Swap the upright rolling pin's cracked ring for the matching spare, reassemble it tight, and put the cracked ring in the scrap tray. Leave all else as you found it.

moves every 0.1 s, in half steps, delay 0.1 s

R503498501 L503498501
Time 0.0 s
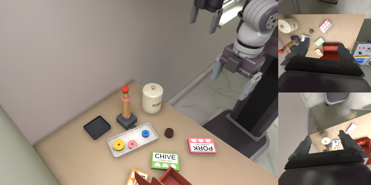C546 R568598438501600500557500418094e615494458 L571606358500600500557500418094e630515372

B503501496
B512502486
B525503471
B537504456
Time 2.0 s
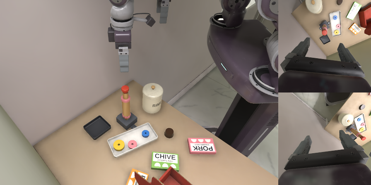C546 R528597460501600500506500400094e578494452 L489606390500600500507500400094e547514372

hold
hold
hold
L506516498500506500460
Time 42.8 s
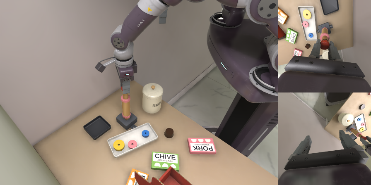C546 R527598460501600500506500400094e578494452 L489640389500600500471500596029e536533375

L502498499500424500492
L502498499500404500500
L502498499500394500500
L502498499500392500500
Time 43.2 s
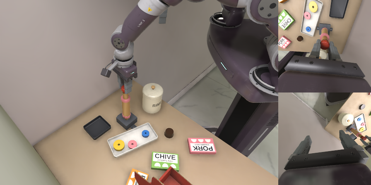C546 R527598460501600500506500400094e578494452 L489640389500600500436500577029e536533375

L502498499500392500500
L502498499500392500500
L502498499500392500500
L503498498501390502500
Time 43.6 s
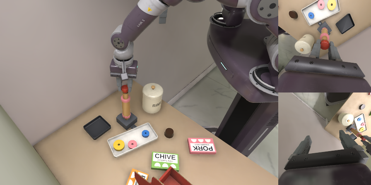C546 R527598460501600500506500400094e578494452 L489640389500600500400500500029e536534375

L503498498501392502500
L502498499500392500500
L502498499502392499500
L502498499500392500500
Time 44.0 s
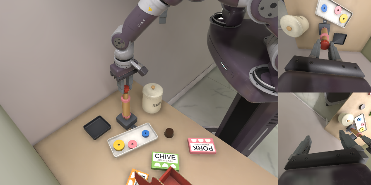C546 R527598460501600500506500400094e578494452 L489640389500600500430500429029e536533375

L502498499500390500500
L503498501501390502500
L502498499501390502500
L502498499500392500500
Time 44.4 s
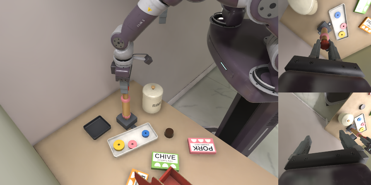C546 R527598460501600500506500400094e578494452 L489640389500600500501500400029e536533375

L502498499500392500500
L502498499501392502500
L502498499501392502500
L502496499500392500500
